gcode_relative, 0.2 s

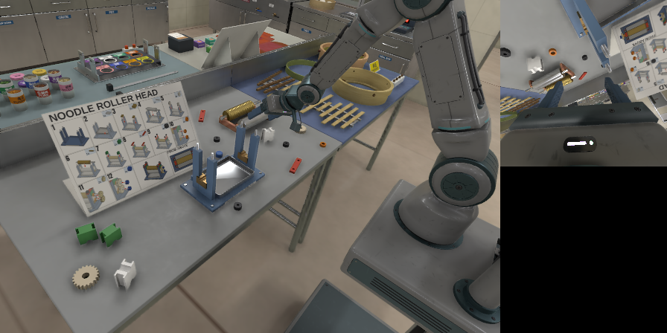R 632 -43 206, 69 -1 -72, 29 92 26, 80. Base. Camera 131 714 717, 44 -64 -63, -76 -64 12

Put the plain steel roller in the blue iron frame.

G91 G1 X17.3 Y-28.5 Z-7.7 A5.0 B5.9 C-6.6 S80.9
